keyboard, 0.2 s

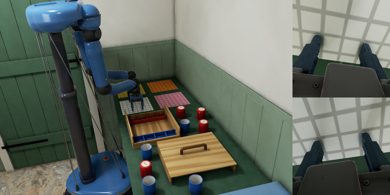R -141 939 1741, 0 100 0, 98 0 21, 70. L -177 939 1908, 0 100 0, -98 0 -20, 70. Base. Camera 955, -3 44 90, 100 8 0

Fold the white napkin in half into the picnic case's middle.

R> f2 L> a1 f2 x1
